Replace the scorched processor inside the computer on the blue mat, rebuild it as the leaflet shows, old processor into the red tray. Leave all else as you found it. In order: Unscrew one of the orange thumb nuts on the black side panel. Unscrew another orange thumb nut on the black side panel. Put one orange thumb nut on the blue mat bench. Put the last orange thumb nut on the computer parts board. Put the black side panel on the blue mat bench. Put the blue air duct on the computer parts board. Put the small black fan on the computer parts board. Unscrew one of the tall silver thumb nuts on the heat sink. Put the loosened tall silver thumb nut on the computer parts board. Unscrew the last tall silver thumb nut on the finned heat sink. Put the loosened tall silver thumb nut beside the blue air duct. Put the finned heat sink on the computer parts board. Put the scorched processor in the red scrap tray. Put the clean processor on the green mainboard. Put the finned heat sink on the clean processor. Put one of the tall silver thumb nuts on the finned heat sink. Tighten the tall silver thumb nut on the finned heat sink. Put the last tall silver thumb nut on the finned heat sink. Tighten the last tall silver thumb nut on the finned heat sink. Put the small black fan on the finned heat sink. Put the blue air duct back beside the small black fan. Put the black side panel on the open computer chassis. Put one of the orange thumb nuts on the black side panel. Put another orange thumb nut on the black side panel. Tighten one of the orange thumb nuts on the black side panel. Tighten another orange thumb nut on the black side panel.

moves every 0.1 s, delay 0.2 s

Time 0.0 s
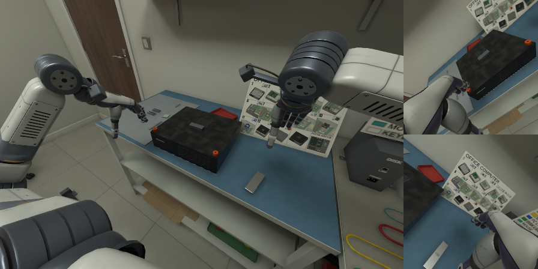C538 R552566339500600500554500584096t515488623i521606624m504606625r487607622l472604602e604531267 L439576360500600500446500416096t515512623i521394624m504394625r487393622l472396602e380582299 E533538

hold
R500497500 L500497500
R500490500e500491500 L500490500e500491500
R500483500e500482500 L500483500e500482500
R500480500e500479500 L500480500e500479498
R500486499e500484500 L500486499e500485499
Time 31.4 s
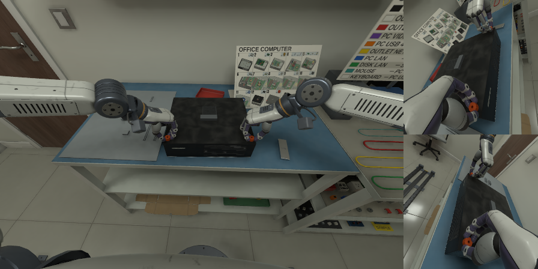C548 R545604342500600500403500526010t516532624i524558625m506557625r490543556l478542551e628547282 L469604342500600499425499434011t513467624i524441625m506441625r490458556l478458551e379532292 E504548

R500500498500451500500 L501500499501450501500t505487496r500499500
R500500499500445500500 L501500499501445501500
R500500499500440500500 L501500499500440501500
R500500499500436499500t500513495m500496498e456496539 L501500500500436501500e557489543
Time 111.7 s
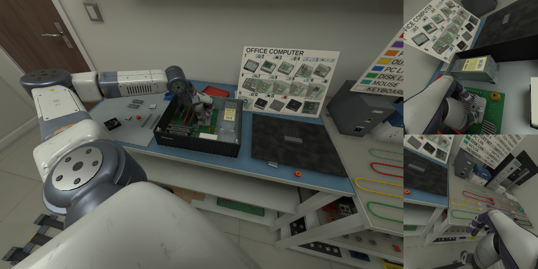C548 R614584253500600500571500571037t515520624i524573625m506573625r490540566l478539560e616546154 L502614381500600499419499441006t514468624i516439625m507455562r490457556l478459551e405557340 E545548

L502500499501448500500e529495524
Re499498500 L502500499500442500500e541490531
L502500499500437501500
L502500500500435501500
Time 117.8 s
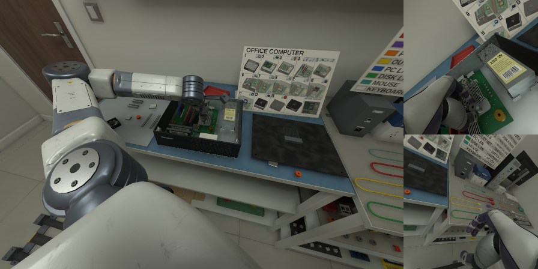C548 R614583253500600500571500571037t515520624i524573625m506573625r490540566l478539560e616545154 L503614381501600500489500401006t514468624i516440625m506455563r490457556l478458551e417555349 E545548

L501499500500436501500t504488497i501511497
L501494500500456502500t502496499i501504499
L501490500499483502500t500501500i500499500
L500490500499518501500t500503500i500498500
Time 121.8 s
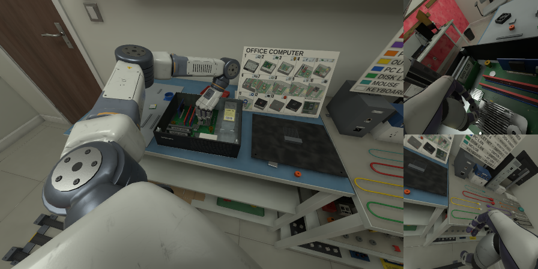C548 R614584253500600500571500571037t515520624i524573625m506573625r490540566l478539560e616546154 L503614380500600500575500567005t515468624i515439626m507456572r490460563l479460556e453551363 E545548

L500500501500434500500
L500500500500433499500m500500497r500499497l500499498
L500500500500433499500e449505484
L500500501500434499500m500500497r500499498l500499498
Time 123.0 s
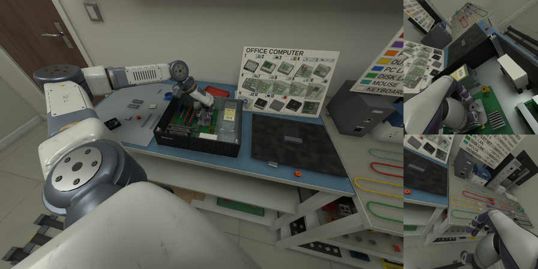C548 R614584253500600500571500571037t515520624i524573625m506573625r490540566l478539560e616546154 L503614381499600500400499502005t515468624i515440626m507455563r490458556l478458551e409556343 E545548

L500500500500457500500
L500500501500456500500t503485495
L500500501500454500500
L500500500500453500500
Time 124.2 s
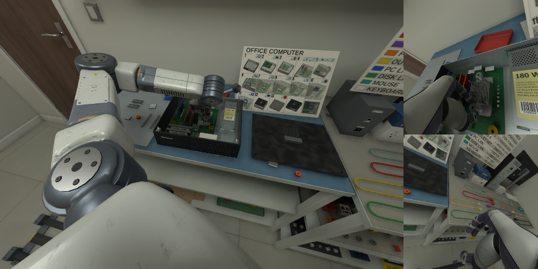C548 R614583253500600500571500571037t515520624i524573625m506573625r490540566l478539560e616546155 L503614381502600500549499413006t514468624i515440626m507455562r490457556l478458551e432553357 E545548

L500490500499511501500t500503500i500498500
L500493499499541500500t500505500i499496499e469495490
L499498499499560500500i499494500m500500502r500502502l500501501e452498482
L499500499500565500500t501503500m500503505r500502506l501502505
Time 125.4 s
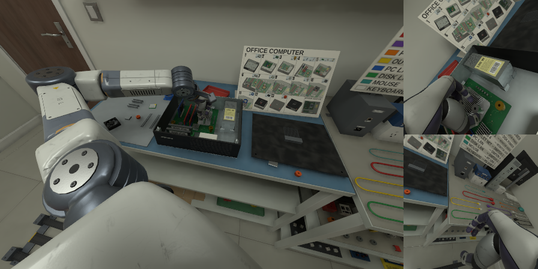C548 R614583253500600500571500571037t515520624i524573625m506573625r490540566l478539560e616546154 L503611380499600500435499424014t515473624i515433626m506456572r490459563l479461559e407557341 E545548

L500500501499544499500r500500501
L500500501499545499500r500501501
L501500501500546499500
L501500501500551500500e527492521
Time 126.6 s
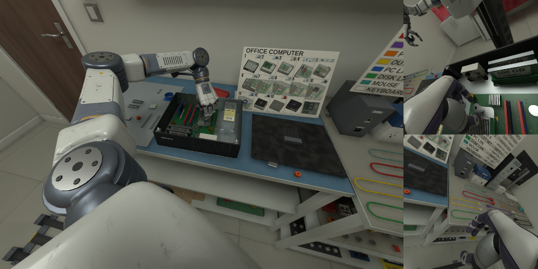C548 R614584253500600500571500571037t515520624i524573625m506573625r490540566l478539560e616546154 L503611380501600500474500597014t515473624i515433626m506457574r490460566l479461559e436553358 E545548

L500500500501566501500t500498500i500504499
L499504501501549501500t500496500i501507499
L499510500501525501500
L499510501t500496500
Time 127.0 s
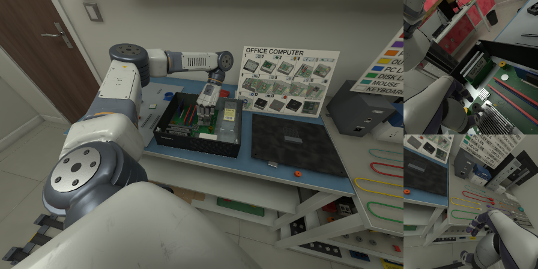C548 R614584253500600500571500571037t515520624i524573625m506573625r490540566l478539560e616546154 L503611380501600500559500580013t515473624i515433626m506457574r490460566l479461559e451550362 E545548

L500506501t500497500i500499500
Lt500497500
Lt500496500
Lt500497499i500505499
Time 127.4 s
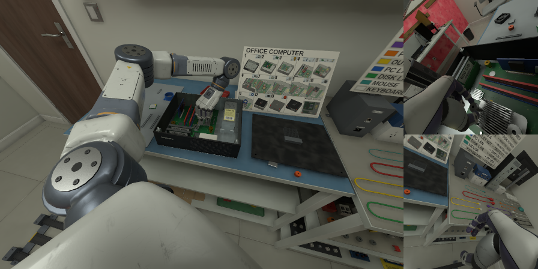C548 R614584253500600500571500571037t515520624i524573625m506573625r490540566l478539560e616546154 L503614380500600500576500566007t515469624i515437625m506457574r490460566l479461559e453551362 E545548

L500500500500492501500t500493497i501511497m500500497r500500498l500499498
L499500500500470501500t501488496i502516495r500500497l501500497e493503499
L499500500500448500500m500500497
L499500501500436499500i502513496m500500497r500500497l501499497e471504495
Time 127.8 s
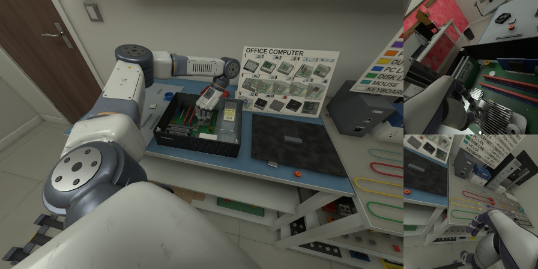C548 R614584253500600500571500571037t515520624i524573625m506573625r490540566l478539560e616546154 L503614381500600500574500568005t515467624i515437625m506457574r490460565l479461559e453551363 E545548

L499500501500434499500m500500497r500500497l501499497
L499500500500433500500m500500497
L499500500500433500500t503488496m500500497r500499497l500500498e448503482
L499500500500434499500
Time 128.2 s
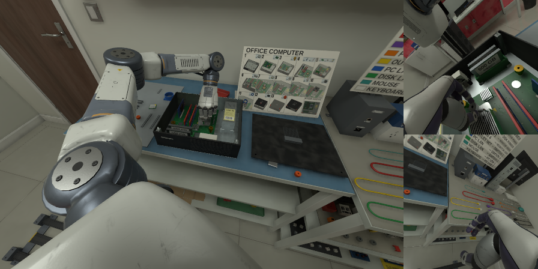C548 R614584253500600500571500571037t515520624i524573625m506573625r490540566l478539560e616546154 L503614381499600500506500600005t514467624i515439625m506456570r490460561l479460555e443553361 E545548

L499500500501434499500m500500497r500499497l500500498
L499500499501436499500
L499500499501439499500m500500497r500499498l500499499
L500499499501445499500
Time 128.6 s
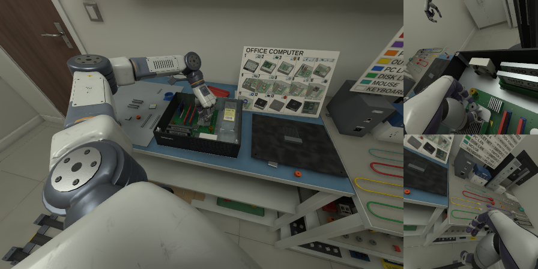C548 R614584253500600500571500571037t515520624i524573625m506573625r490540566l478539560e616546154 L502614380498600500425499566005t514467624i515439625m507456566r490459558l479460553e423554353 E545548

L500500499501452499500
L500500499501456499500m500499499r500499499l500499499
L500500499501457500500
L500500499501457500500
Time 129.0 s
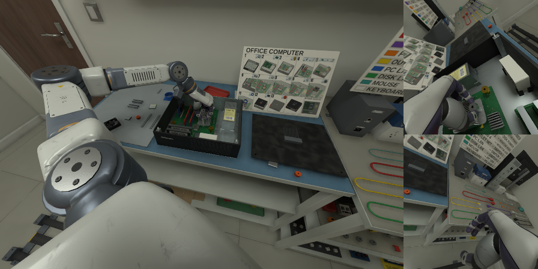C548 R614584253500600500571500571037t515520624i524573625m506573625r490540566l478539560e616546154 L502614380499600499400499497005t514467624i515439625m507456564r490458557l478459552e408557343 E545548

L500500499501457500500
L500500499501455500500
L501500499500454500500
L501500499500452501500
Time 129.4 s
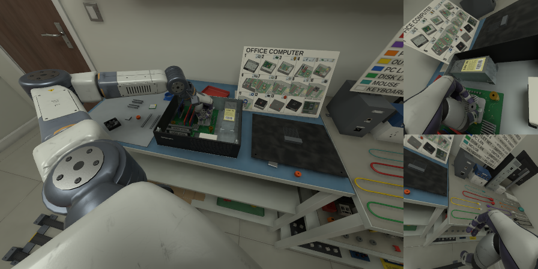C548 R614584253500600500571500571037t515520624i524573625m506573625r490540566l478539560e616546154 L502614380500600499418499442005t514467624i515438625m507455563r490458556l478458551e405557339 E545548

Re500501500 L501500499501446501500e535493528
L501500499501440501500
Re500501501 L501499500501437501500e557488535
L501500500500434502500
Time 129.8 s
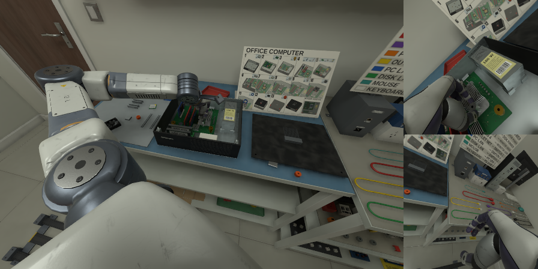C548 R614584253500600500571500571037t515520624i524573625m506573625r490540566l478539560e616546154 L503614380500600498471499404005t514466623i515438625m507455563r490458556l478458551e413556346 E545548

L501499500500434502500
L501499500500437502500t503491498i502510497e556498520
L501494500500460502500t501497499i501503499
L501489500500486502500t500501500i500499500e512488503
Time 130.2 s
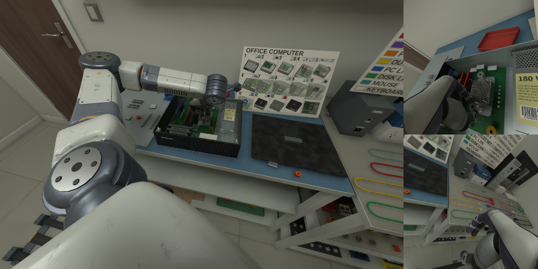C548 R614584253500600500571500571037t515520624i524573625m506573625r490540566l478539560e616546155 L503614380501600499556499417005t514467623i515439625m507455563r490458556l478458551e434553358 E545548

L500490500500521501500t500503500i499497500e486487495
Re499499500 L499494499500548500500t500503500e463494488
L498499499500564500500t500504500i499497500m500501503r500501502l500501502e446507480
L498500500500566500500i500498500m500503504r500501504l500501503
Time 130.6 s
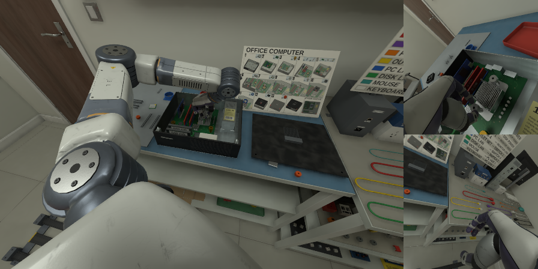C548 R614583253500600500571500571037t515520624i524573625m506573625r490540566l478539560e616546154 L503610380500600499575500434006t514468624i516437625m507455563r490458556l478458551e441549360 E545548

L499501500500566500500t501503501m500501507r500503505l501503504
L500500500500565499500i500499500m500500504r500501506l501501505
L500499500501560499500m500500503
L499499500501553498500m500500502r500499503l500500503
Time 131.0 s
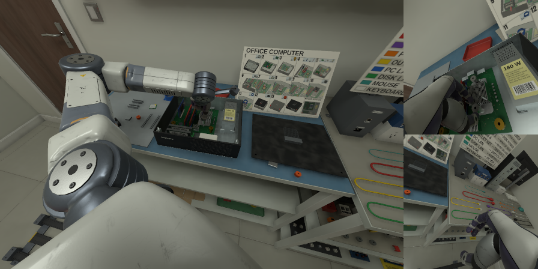C548 R614584253500600500571500571037t515520624i524573625m506573625r490540566l478539560e616546154 L503611380499600499499499400011t514472624i515434625m507458567r490459560l478460554e420553351 E545548

L499499500500549498500r500500502
L499500501500547499500m500500502r500500502l500500502
L500500501500546499500m499500502
L500500501500545499500m499500502
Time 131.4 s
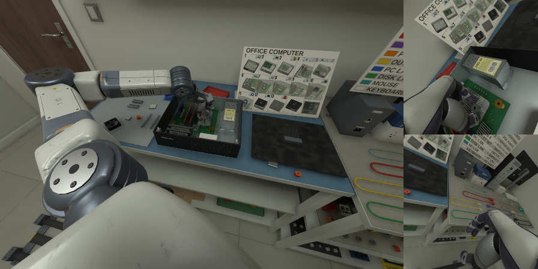C548 R614584253500600500571500571037t515520624i524573625m506573625r490540566l478539560e616546154 L503611380499600499431499428013t515473625i515433625m507457570r490459564l479461558e406557340 E545548

L500500501499545499500m500500502
L500500501500545499500m500499502
L500500501500548500500
Re500501500 L500500500500553500500e531492524
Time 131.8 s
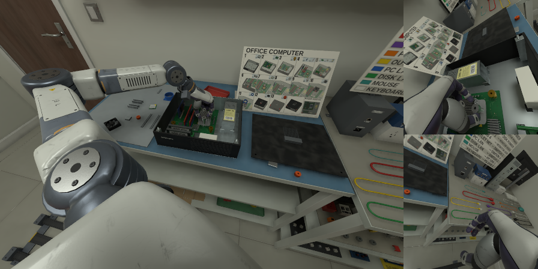C548 R614584253500600500571500571037t515520624i524573625m506573625r490540566l478539560e616546154 L502611380499600500402499481013t515473625i515433625m506458572r490459566l479461559e406557341 E545548

L501500500499559500500
L501499500499562500500
L501501500499565500500e554492528
L500501500500567500500
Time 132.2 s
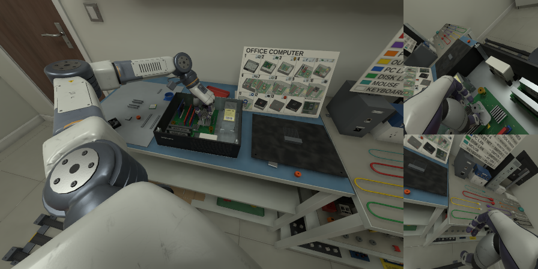C548 R614584253500600500571500571037t515520624i524573625m506573625r490540566l478539560e616546154 L503611380500600500413499549013t515473625i515433625m506457574r490459566l479461559e418554349 E545548

L500500500500567500500e557488521
L500500499500566501500
L500500500500567501500e544490510
L500501500501567501500
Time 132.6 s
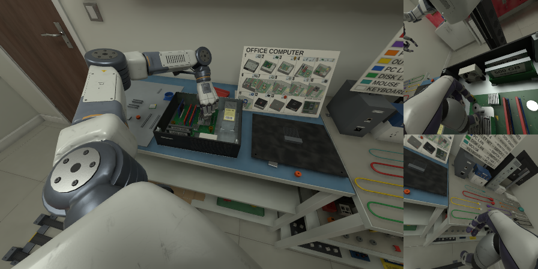C548 R614584253500600500571500571037t515520624i524573625m506573625r490540566l478539560e616546154 L503611380501600500482500598013t515473625i515433625m506457574r490459566l479461559e438551359 E545548

L500501501501561502500t500494500i500504500
L499506500501539502500e515496502
L499510500501517501500t500494500i500505500e507499501
L499508500t500495500i500505500
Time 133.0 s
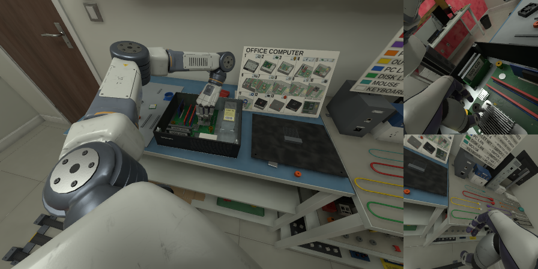C548 R614584253500600500571500571037t515520624i524573625m506573625r490540566l478539560e616546154 L503611380501600499565500576012t515472625i515433625m506457574r490459566l479461559e452549362 E545548

Lt500500499i500503500
L500501500t501494498i501505499
Lt501488496i502509497m500500497r500500497l500500498
Lt501484495i502513495l501500497
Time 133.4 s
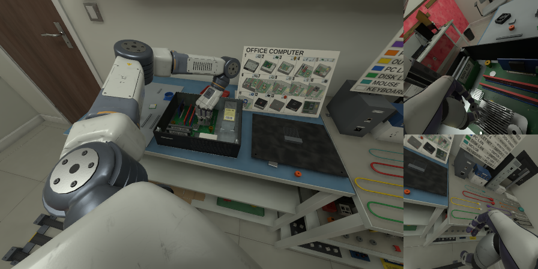C548 R614584253500600500571500571037t515520624i524573625m506573625r490540566l478539560e616546154 L503613380500600500575500566007t515469625i515438626m506457574r490459566l479461559e453548362 E545548

L500501501500484500500m500500497
L500500501500460500500i502513496m500500497r500500497l501499498
L499500500500441500500t501485496m500500497l500500498e478504497
L499500500500435500500i502513496m500500497r500500497l500500498
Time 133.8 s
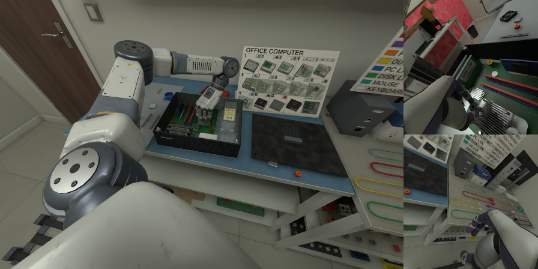C548 R614584253500600500571500571037t515520624i524573625m506573625r490540566l478539560e616546154 L503614380500600500566500575004t515467624i515439625m506456571r490460563l479460557e453549362 E545548

L500500500500434500500t503485496m500500497r500500497l500500498
L500500500500434500500
L500500500500435499500t505485495m500500497r499499497l500499498e447506481
L500500500500434499500
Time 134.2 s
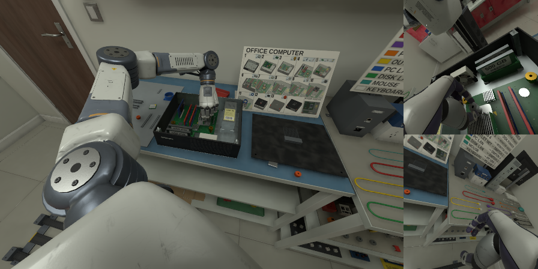C548 R614584253500600500571500571037t515520624i524573625m506573625r490540566l478539560e616546154 L503614380499600500485500599004t513467624i516439625m506456567r491460559l479460554e442551360 E545548

L500500500500435499500t504485495m500500497l500499498
L500500500501437500500
L500500500501442500500m500499498r500499499l500499499
L500500499501448499500
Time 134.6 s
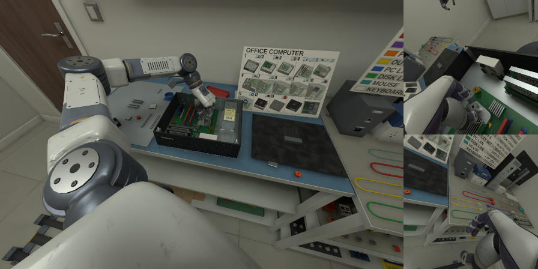C548 R614584253500600500571500571037t515520624i524573625m506573625r490540566l478539560e616546154 L503614381499600499414499550004t515467624i516439625m507456564r490459557l478459552e421554352 E545548

L500500499501452499500
L501500499501455499500
L501500500500456500500
L501500500500457500500
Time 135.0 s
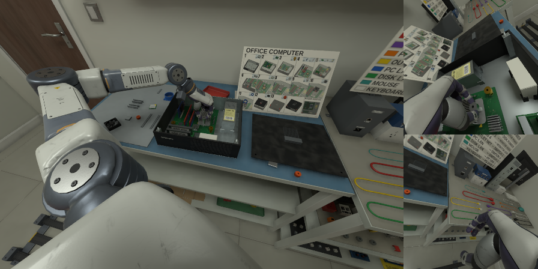C548 R614584253500600500571500571037t515520624i524573625m506573625r490540566l478539560e616546154 L502614381499600499402499482005t515467624i516439625m507455563r490458556l478458551e408557342 E545548

L500500500500456500500
L500500500501455500500
L500500500501454501500
Re499500500 L501500500500450501500e528493523
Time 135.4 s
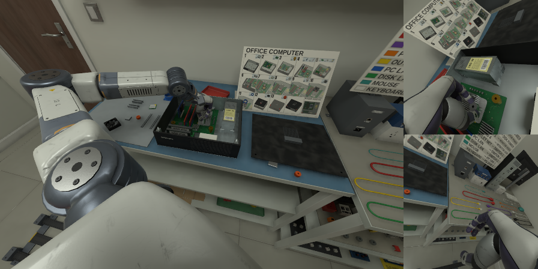C548 R614584253500600500571500571037t515520624i524573625m506573625r490540566l478539560e616546154 L502614380500600499428499430005t516467624i516439625m507455563r490458556l478458551e405557340 E545548

L501500500500444501500
L500500501500440501500
L500501500500436502500e559485534
L500500500500434502500
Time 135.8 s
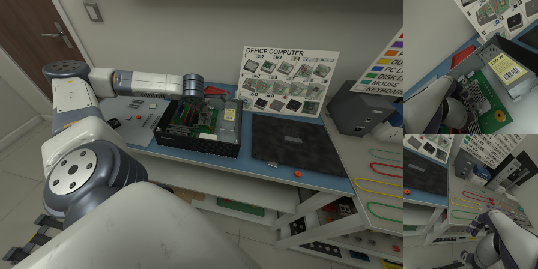C548 R614584253500600500571500571037t515520624i524573625m506573625r490540566l478539560e616546154 L503613380501600499490499401005t516467624i515439625m507455563r490458556l478458551e414555347 E545548

L500500500500433502500
L500501500499433502500e554493517
L500501499499434502500e551482512
L500499499499445502500e539475506
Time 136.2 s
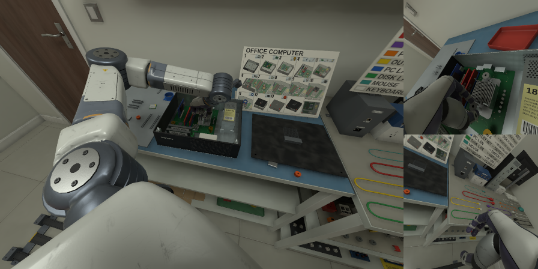C548 R614584253500600500571500571037t515520624i524573625m506573625r490540566l478539560e616546154 L503614381502600500571499429005t516467624i515439625m507455563r490458556l478458551e436551359 E545548

L500498500499468502500
L499497500499488501500
L499496500
L500495500
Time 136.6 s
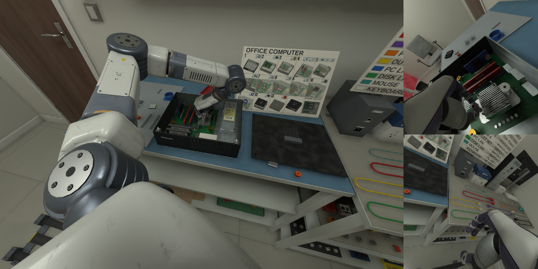C548 R614584253500600500571500571037t515520624i524573625m506573625r490540566l478539560e616546154 L502613380500600500598500482005t516467624i515438625m507455563r490458556l478458551e450544361 E545548

L500495500
L501495500
L500497500
hold
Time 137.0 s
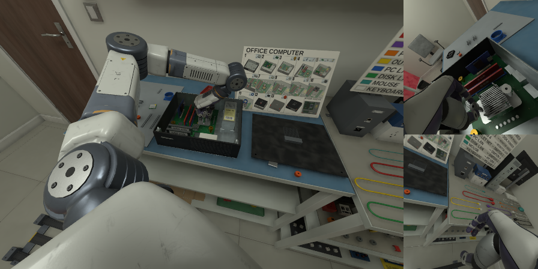C548 R614584253500600500571500571037t515520624i524573625m506573625r490540566l478539560e616546154 L503611380500600500599500483005t516467624i515438625m507455563r490458556l478458551e451544361 E545548

hold
hold
L500484500e500484497
L499467500500501500500e497477495
L496456499500507500500e488476493
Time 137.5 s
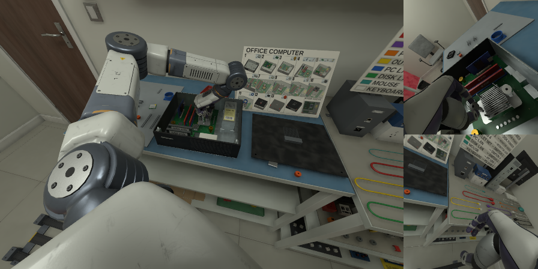C548 R614584253500600500571500571037t515520624i524573625m506573625r490540566l478539560e616546154 L503611380500600499599500483005t516467624i515438625m507455563r490458556l478458551e451543361 E545548

L489460497500515500500e480483492
L479472497500530500500e460491488
L469483497500544500500t501486496r500499499e442505483
L463493495500552500500e429525477
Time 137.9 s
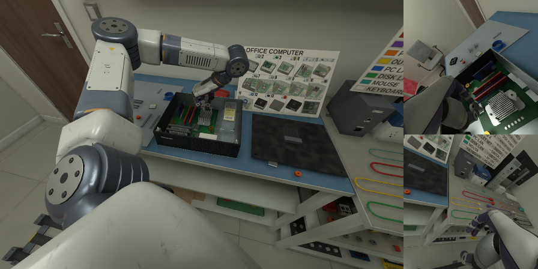C548 R614584253500600500571500571037t515520624i524573625m506573625r490540566l478539560e616546154 L501597380500600500597500474005t516467624i515438625m507455563r490458556l478458551e446535359 E545548

L463497494500553500500e422544470
L463500494500553500500
L464501495500554500500
L464501495500554500500e435564436
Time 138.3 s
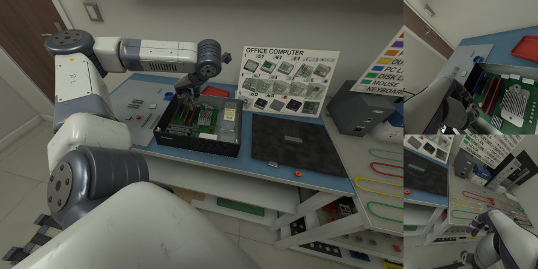C548 R614584253500600500571500571037t515520624i524573625m506573625r490540566l478539560e616546154 L488592378500600499562499421005t515467624i515439625m507455563r490457556l478458551e421543351 E545548

L463501494501553500500e445545428
L462500495501552500500e453521426
L465499495501550500500e463501433
L466499496500548500500e473492445
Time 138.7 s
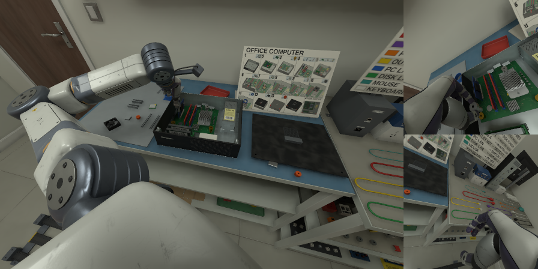C548 R614584253500600500571500571037t515520624i524573625m506573625r490540566l478539560e616546154 L474593376500600499493499400005t515467624i515438625m507455563r490457556l478458551e395567327 E545548

L468500496500546499500e484498461
L469499497499546499500e492507477
L467500497500548499500e499511492
L465501496500551500500e502508503
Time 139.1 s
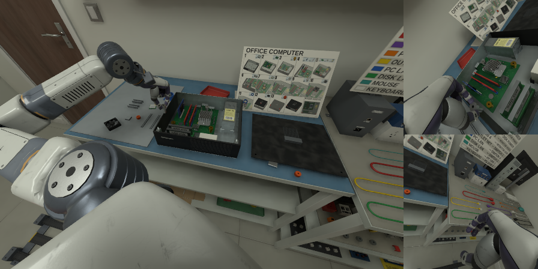C548 R614584253500600500571500571037t515520624i524573625m506573625r490540566l478539560e616546154 L460592374499600500434499425005t515467624i515438625m507455563r490457556l478458551e384567306 E545548

L465504495500553500500e505504513
L467509495499550500500e506500517
L473522496499541500500
L481534498499529500500
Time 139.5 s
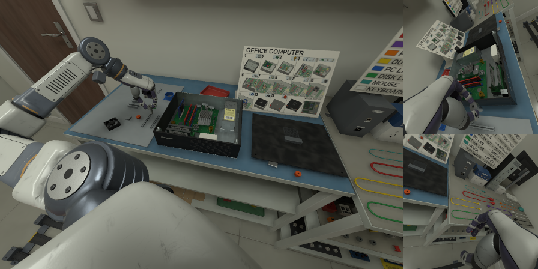C548 R614584253500600500571500571037t515520624i524573625m506573625r490540566l478539560e616546154 L447593373500600501402500482005t515467624i515438625m507455563r490457556l478458551e385570305 E545548

L491541499499515501500
L497542499
L500541499500501501500e500506497
L500535499
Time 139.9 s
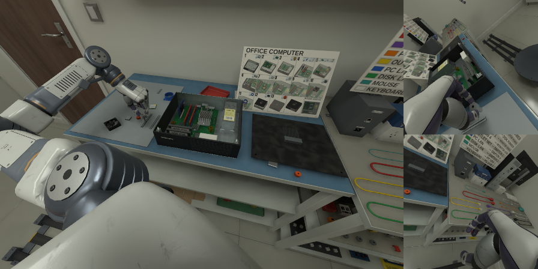C548 R614584253500600500571500571037t515520624i524573625m506573625r490540566l478539560e616546154 L439604371501600500403501524005t515467624i515438625m507455563r490457556l478458551e386570308 E545548

L500523500
L500511500
L500506500
L500504500
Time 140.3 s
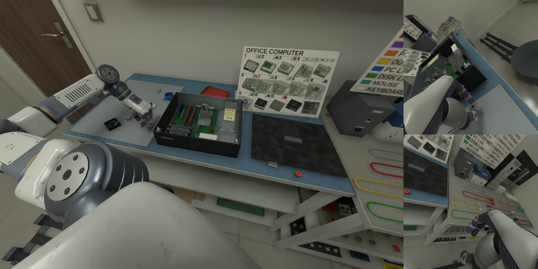C548 R614584253500600500571500571037t515520624i524573625m506573625r490540566l478539560e616546154 L439618371500600500403500525005t515467624i515438625m507455563r490457556l478458551e386572307 E545548

hold
hold
Lt501491498i501508498
Lt500499500i500501500
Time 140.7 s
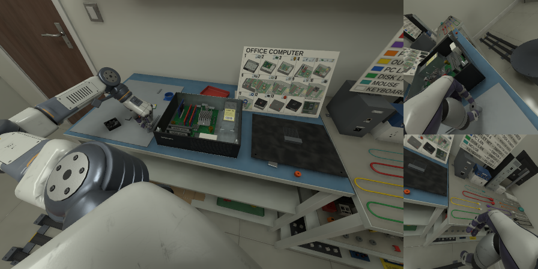C548 R614584253500600500571500571037t515520624i524573625m506573625r490540566l478539560e616546154 L439619371500600500403500525005t515467624i515438625m507455563r490457556l478458551e386572307 E545548

Lt500502500i500498500
Lt500504500i500496500
Lt500507500i500494500m500500502r500501501l500501501
Lr500501502l500500503
L500500500t500504500i500498500m500501507r500501505l500501504
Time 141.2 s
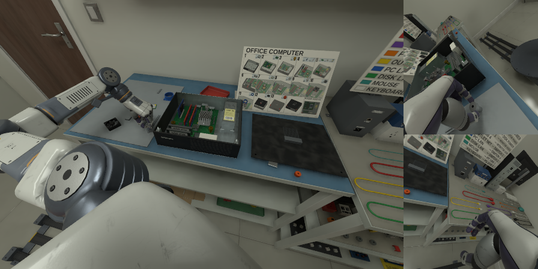C548 R614584253500600500571500571037t515520624i524573625m506573625r490540566l478539560e616546154 L439620371500600500403500525010t515470625i515435625m507455563r490457556l478458551e386572307 E545548

Lt500501500m500500506r500501504l501503504
Lm500501504r500501506l501502505
Lm500500502r500501505
Lm500500502r500501505
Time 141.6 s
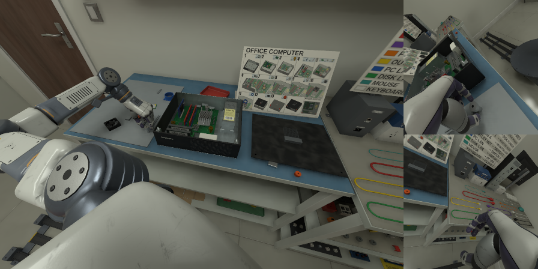C548 R614584253500600500571500571037t515520624i524573625m506573625r490540566l478539560e616546154 L439620371500600500403500525016t515475625i515432626m507456569r490459560l478460556e386572307 E545548

Lr500500502l500500502
Lm500500502r500500501
Lm500500502
L500495500
L500488500m500500502
